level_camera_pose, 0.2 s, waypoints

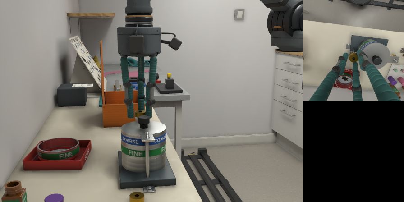R -29 205 759, 0 100 -1, 83 0 -55, 34. Camera 325, 0 23 97, 100 1 0
R493551440500600499583500445034

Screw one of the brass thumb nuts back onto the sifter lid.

R493551440500600499586500448021
